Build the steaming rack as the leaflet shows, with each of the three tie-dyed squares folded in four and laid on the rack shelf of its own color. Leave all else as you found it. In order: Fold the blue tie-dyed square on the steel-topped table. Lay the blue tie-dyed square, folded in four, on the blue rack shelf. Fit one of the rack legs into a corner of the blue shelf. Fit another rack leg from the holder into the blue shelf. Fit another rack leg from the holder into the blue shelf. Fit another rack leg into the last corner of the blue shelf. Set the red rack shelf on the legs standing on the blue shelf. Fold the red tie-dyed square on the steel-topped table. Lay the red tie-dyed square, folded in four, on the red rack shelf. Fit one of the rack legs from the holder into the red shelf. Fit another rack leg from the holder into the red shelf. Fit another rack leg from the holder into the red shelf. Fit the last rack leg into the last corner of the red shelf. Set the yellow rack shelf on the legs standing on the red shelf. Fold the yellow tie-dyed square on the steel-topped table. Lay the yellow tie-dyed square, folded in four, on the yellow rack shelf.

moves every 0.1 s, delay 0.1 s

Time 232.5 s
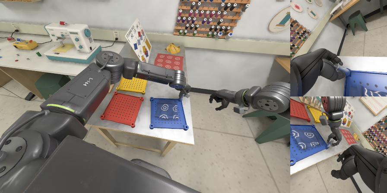C552 R582601317500600500471500596017t512518604i512560605m506536562r492534555l482533550e626544231 L558624350500600500418500443017t513476605i520447606m505445605r492466555l482467550e466557329 E520552

Lt500495500i500507499m500505500
Lt500500499i499502499m500505500
Lt501492498i499506498m500503499
Lt502477492i497512496m500508496r500500498l500500498
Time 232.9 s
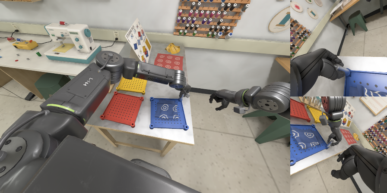C552 R582601317500600500471500596017t512518604i512560605m506536562r492534555l482533550e626544231 L558624350500600500418500443013t512476605i520451606m505450606r492466555l482467550e466557329 E520552

Lt504466484i496517493m499513492
Lt503472488i497515494m499511494r500500497
Ll501500498
Lt503474489i500517493r500500498
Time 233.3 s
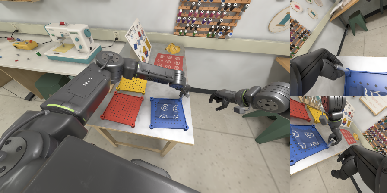C552 R582601317500600500471500596017t512518604i512560605m506536562r492534555l482533550e626544231 L558624350500600500418500443009t512472604i519450606m504450605r492466553l482467548e466557329 E520552

Lr500500498l501500498
hold
Lr500500498l500500498
hold
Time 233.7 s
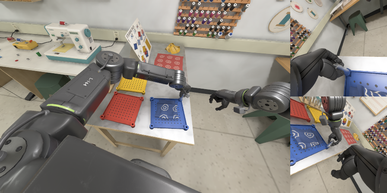C552 R582601317500600500471500596017t512518604i512560605m506536562r492534555l482533550e626544231 L558624350500600500418500443008t511471604i522451606m504450605r492467550l483467546e466557329 E520552

Lt505475489r500500498l500500498
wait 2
L499501499
L499504499i495516493r499499499l500499499
L499506499
L499509499t506472487i495518492m500513493
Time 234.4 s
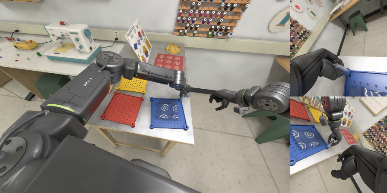C552 R582601317500600500471500596017t512518604i512560605m506536562r492534555l482533550e626544231 L558624350500600500418500443008t511472604i522451606m504451605r492466548l482467543e467557329 E520552

L499510500t507469484i495520491m500514492r500499499l500499500
L499511500t508466481i496522489m501515491
L498511501m503514492r500499500
L498511501t507466481i498521490m504512493r500499500
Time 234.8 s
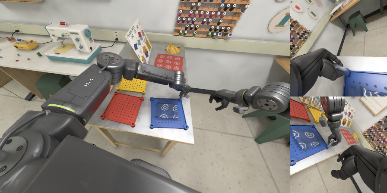C552 R582601318500600500471500596017t512518604i512560605m506536562r492534555l482533550e626544232 L558625351501600500418501443007t511472604i519451606m501453603r492465547l482465543e467558330 E520552

L498511500m503512494
L499512500
hold
hold
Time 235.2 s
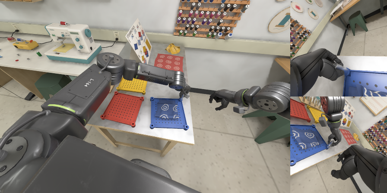C552 R582601318500600500471500596017t512518604i512560605m506536562r492534555l482533550e627544233 L558625351501600500418501443007t512471604i519450606m502452603r492465547l482465543e468558330 E520552

L499512500
hold
hold
L499512500
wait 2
L499504500t505471486i498518492m503510495r500499499l500499499
L499507500t504475490i498516494m503508497
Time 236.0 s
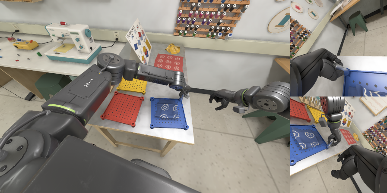C552 R582601318500600500471500596017t512518604i512560605m506536562r492534555l482533550e627544233 L558625351501600500418501443007t511471604i519450606m502453603r492465547l482465543e468559330 E520552

Lt503479492i496514495m502507497
L499505498t502481493i493510496m501507497
L499502498t502482494i496511496m501506498
L499500499t502483494i497511496m501505498
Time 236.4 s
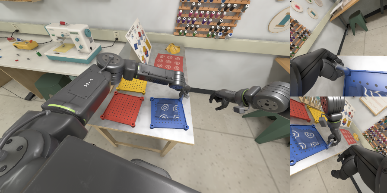C552 R582601318500600500471500596017t512518604i512560605m506536562r492534555l482533550e626544232 L558625350500600500418500443008t512472604i521450606m504452604r492464547l482464542e467558330 E520552

L499499499t502484495
L499498499t502485495
L499497498i497510496
Lt501488496i497509497m501504498
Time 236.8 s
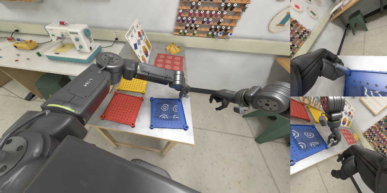C552 R582601317500600500471500596017t512518604i512560605m506536562r492534555l482533550e626544231 L558625350500600500418500443009t512472604i522450606m504451605r492464547l482464542e466558329 E520552

L499498499t501491497i498508497m501503498
hold
Li497509497m500505498
Lt502491498
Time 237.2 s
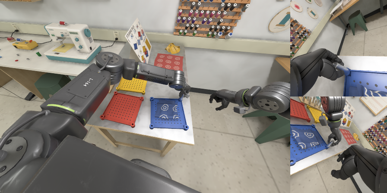C552 R582601317500600500471500596017t512518604i512560605m506536562r492534555l482533550e626544231 L558624350500600500418500443009t512472604i522450606m505450605r492464547l482464542e466558329 E520552

hold
hold
Lt501495499i499504499m500502499
Lt500500499i501500500m500499500
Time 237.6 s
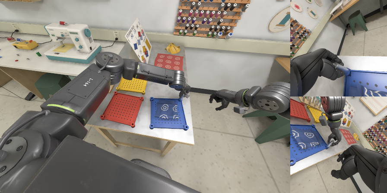C552 R582601317500600500471500596017t512518604i512560605m506536562r492534555l482533550e626544231 L558624350500600500418500443009t512472604i521450606m504450605r492464547l482464542e466558329 E520552

Lt500501500i500499500
Lt500501500i500498500m500498500
Lt500502500i499498500m500497500
Lt500502500i500497500m500497500
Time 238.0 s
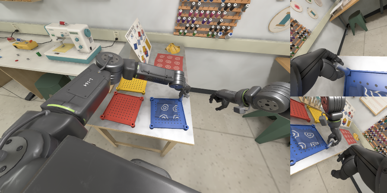C552 R582601317500600500471500596017t512518604i512560605m506536562r492534555l482533550e626544231 L558624350500600500418500443013t512474604i522448607m504449605r492464547l482464542e466558329 E520552

Lt500508500i499490499m500491500r500501503l500501503
Lt501509500i499491499m501492500l500501502
Lt501506500r500502506l500501504
Li499498500r500501503l501503503
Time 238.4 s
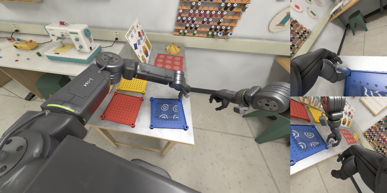C552 R582601317500600500471500596017t512518604i512560605m506536562r492534555l482533550e626544231 L558624350500600500418500443029t512481604i521439606m505440605r492465549l482465544e466558329 E520552

Li499500500l501501504
Lr500500502
Ll500500502
hold
Lr500500502l500500501
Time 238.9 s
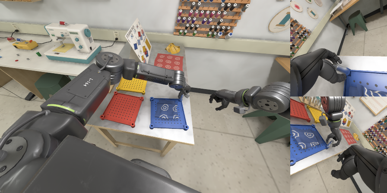C552 R582601317500600500471500596017t512518604i512560605m506536562r492534555l482533550e626544231 L558624350500600500418500443031t512483604i520438606m505439605r492466554l482467549e466558329 E520552

Ll500500501
L499496499
L499490499
L499484499
L499480499
L499479499
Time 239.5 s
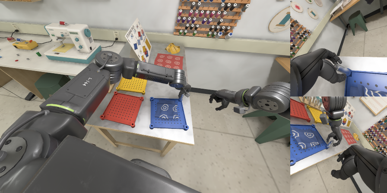C552 R582601317500600500471500596017t512518604i512560605m506536562r492534555l482533550e626544231 L558622350500600500418500443031t512483604i520438606m505439605r492466555l482467550e466557329 E520552

L499479499
L498479499
L498479500e500486501
L498483500
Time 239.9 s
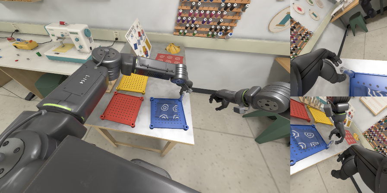C552 R582601317500600500471500596017t512518604i512560605m506536562r492534555l482533550e626544231 L558614350500600500418500443031t512483604i520438606m505439605r492466555l482467550e465552330 E520552

L499489500
hold
hold
hold
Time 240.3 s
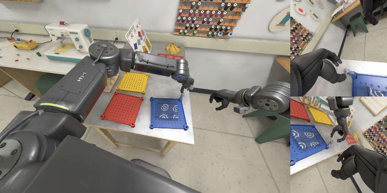C552 R582601317500600500471500596017t512518604i512560605m506536562r492534555l482533550e626544231 L558610350500600500418500443031t512483604i520438606m505439605r492466555l482467550e465550330 E520552

L492498501501499499500
L485496503501497499500
L472492506501494499500
L462489509501492498500
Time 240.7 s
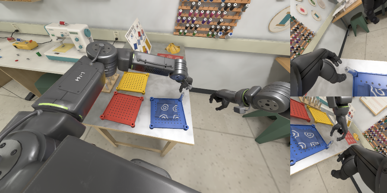C552 R582601317500600500471500596017t512518604i512560605m506536562r492534555l482533550e626544231 L555610351501600501419501441031t512483604i520438606m505439605r492466555l482467550e462549330 E520552

L454487511502490498500
L449486513502489498500e455493500
L446487513502488498500e452492497
L445488514502488498500e451491494
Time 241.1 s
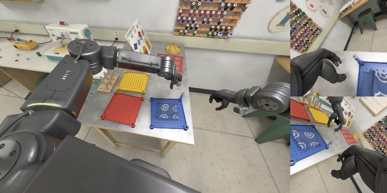C552 R582602317500600500471500596017t512518604i512560605m506536562r492534555l482533550e626544231 L538606355503600503428505431031t512483604i520438606m505439605r492466555l482467550e445547331 E520552

L445491514502488498500
L445493514502488498500
L445495514502488499500
L445498514501488499500
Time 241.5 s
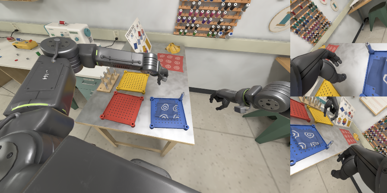C552 R582601317500600500471500596017t512518604i512560605m506536562r492534555l482533550e626544231 L522602360505600506437508423031t512483604i520438606m505439605r492466555l482467550e433545328 E520552

L445499514500488500500e461499485
L445500514500488500500
L445500515500487501500
L445501514500487501500
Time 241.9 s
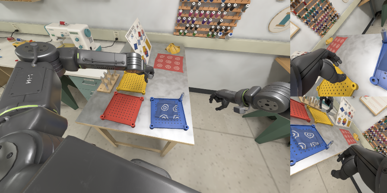C552 R582602317500600500471500596017t512518604i512560605m506536562r492534555l482533550e626544231 L501603366505600508451509414031t512483604i520438606m505439605r492466555l482467550e415547322 E520552

L444500515500487500500
L444500514500487500500
L444500514500487500500
L445500514500487501500e475500479
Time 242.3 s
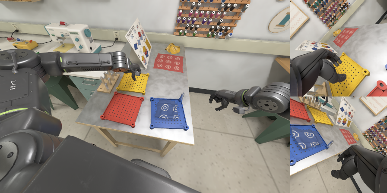C552 R582602317500600500471500596017t512518604i512560605m506536562r492534555l482533550e626544231 L482603371504600508464509407031t512483604i520438606m505439605r492466555l482467550e404548314 E520552

L445500515500488501500e478498480
L446500515500488501500
L446501514500487500500
L446501514500487500500
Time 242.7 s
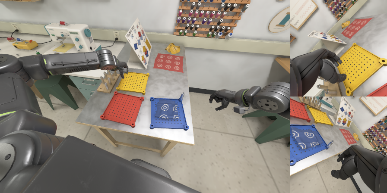C552 R582601318500600500471500596017t512518604i512560605m506536562r492534555l482533550e626544231 L465603376502600509476509403031t512483604i520438606m505439605r492466555l482467550e397548308 E520552

L446501514500487500500
L447501514500487501500
L446503514500488501500
L444506514500489500500
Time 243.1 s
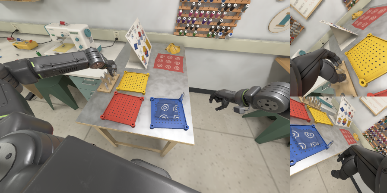C552 R582601318500600500471500596017t512518604i512560605m506536562r492534555l482533550e626544231 L447604381501600509491509401031t512483604i520438606m505439605r492466555l482467550e392549302 E520552

L442512515500490500500
L443518515501491500500
L454525512501492501500
L468529508501493501500
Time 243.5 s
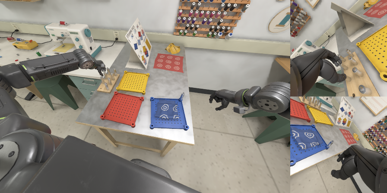C552 R582601318500600500471500596017t512518604i512560605m506536562r492534555l482533550e627544231 L428609387501600509503509400031t512483604i520438606m505439605r492466555l482467550e388551297 E520552

L484536504
L494539501
L499535499500499500500e508505512
L500527498
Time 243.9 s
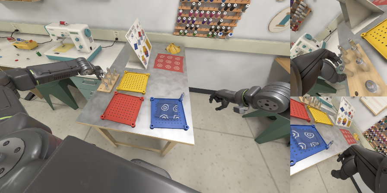C552 R582601318500600500471500596017t512518604i512560605m506536562r492534555l482533550e626544231 L422621388499600509508509401031t512483604i520438606m505439605r492466555l482467550e389553298 E520552

L501515498
hold
hold
hold
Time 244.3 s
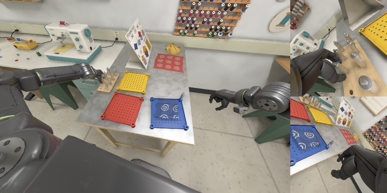C552 R582601318500600500471500596017t512518604i512560605m506536562r492534555l482533550e626544231 L422627388500600509508509401031t512483604i520438606m505439605r492466555l482467550e391554300 E520552

hold
hold
L501499499
hold
L502499499
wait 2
L500499499
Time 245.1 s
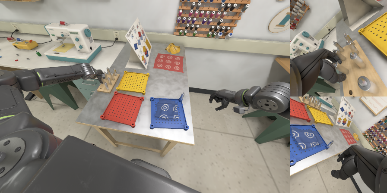C552 R582601318500600500471500596017t512518604i512560605m506536562r492534555l482533550e626544231 L422627388500600509508509401031t512483604i520438606m505439605r492466555l482467550e391554300 E520552

hold
Lt500497500i500504500m500502501
Lt500495500i500506500m500504501
Lt500495500i500506500m500504500
Lt500496500i500507500m500506500
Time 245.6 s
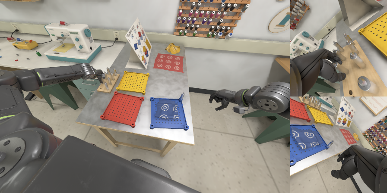C552 R582601318500600500471500596017t512518604i512560605m506536562r492534555l482533550e626544231 L422627388500600509508509401025t513479604i520442606m505442606r492466555l482467550e391554300 E520552

Lt500496500i500506500m500506500
Lt500496500i500507500m500505500
Lt500496500i500507500m500506500
Lt500496500i500504500m500506500
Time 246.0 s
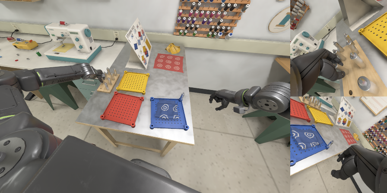C552 R582601318500600500471500596017t512518604i512560605m506536562r492534555l482533550e626544231 L422627388500600509508509401014t513475605i520449606m505448605r492466555l482467550e391554300 E520552

Lt500501500i500501499m500506500
Lt500495499i499505498m500501499
Lt501490497i499507498m500502498r500500499l500500498
Lt501490497i499505499m500501498r500500497l501500498
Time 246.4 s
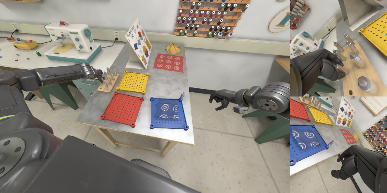C552 R582601318500600500471500596017t512518604i512560605m506536562r492534555l482533550e626544231 L422626388500600509508509401012t512476605i520452606m505451606r492466555l482467550e391554300 E520552

hold
Li498506498m500503498l501500498
Lt501493498r500500498l500500498
hold
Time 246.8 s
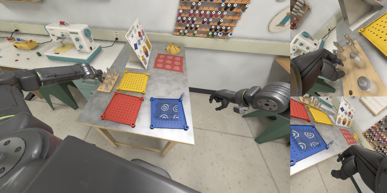C552 R582601318500600500471500596017t512518604i512560605m506536562r492534555l482533550e626544231 L422627388500600509508509401011t512475604i520451606m505450605r492466552l483467547e391554300 E520552

Lt501492498r500500498l500500498
Lr500500498l500499498
Lt501491498
Lr499499499
Lr499499499l500499499
hold
Lr500499499
Lt502490498r500499499
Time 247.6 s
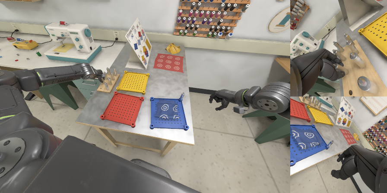C552 R582601318500600500471500596017t512518604i512560605m506536562r492534555l482533550e626544231 L422627388500600509508509401011t512475605i520451606m505450605r491464548l482465544e391554300 E520552

hold
Lt502490497i499507498l500500499
Lm500504499
L500495499r500500499
L500489499
L500477498
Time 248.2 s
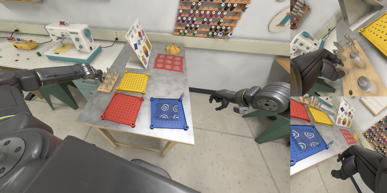C552 R582601318500600500471500596017t512518604i512560605m506536562r492534555l482533550e626544231 L422626388500600509508509401011t513474604i521451606m506450605r491464548l482465543e391554300 E520552

L500463497
L501455496
L503452495500502500500
L509458491500504500500
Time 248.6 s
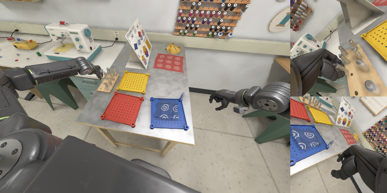C552 R582601318500600500471500596017t512518604i512560605m506536562r492534555l482533550e627544231 L422616388500600509508509401011t513475604i521452606m506451605r491464547l482465543e388552297 E520552

L519466485500508500500
L532474479500510500500
L544480473500512500500
L553485468500512500500
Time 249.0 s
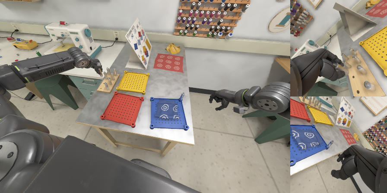C552 R582601318500600500471500596017t512518604i512560605m506536562r492534555l482533550e627544231 L428604384500600509501509400011t513475604i521452606m506451605r491464547l482465543e386550294 E520552

L557489465499513500500
L556493465499513500500
L553497467499513500500e507496510
Re499498501 L550499468500514500500e508495512
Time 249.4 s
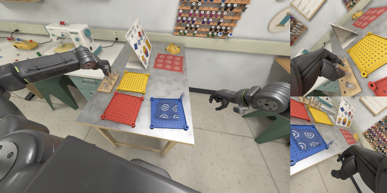C552 R582601318500600500471500596017t512518604i512560605m506536562r492534555l482533550e626544231 L446599373501600509487509401011t513475604i521452606m506451605r491464547l482465543e386550295 E520552

L549500468500514500500
L548500468500514500500
L549499468499514500500
L549500468499514499500
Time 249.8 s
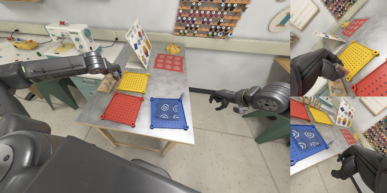C552 R582601318500600500471500596017t512518604i512560605m506536562r492534555l482533550e626543232 L463599363502600509471509405011t513475604i521452606m506451605r491464547l482465543e389549299 E520552

L549500468499514499500
L548500468500514499500
L548499468500514500500e526494526
Re500502501 L548499468500513500500e528493527
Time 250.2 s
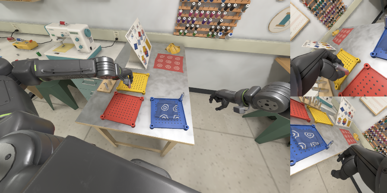C552 R582601318500600500471500596017t512518604i512560605m506536562r492534555l482533550e626543231 L479599352503600508456509411011t513475604i521452606m506451605r491464547l482465543e395548306 E520552

L548499468500513500500e532494528
L548500467499514499500e533496526
L548500468499514499500
L547500468500514499500
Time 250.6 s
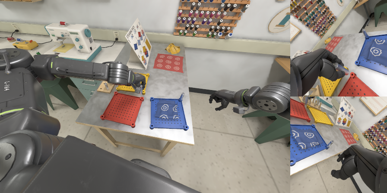C552 R582602318500600500471500596017t512518604i512560605m506536562r492534555l482533550e626544231 L496600341504600508442509419011t513474604i521452606m506451605r491464547l482465543e405546315 E520552

L547498468500514500500
L546499468500514500500
L546499469500514500500e547497520
L545500469500513499500e547497517
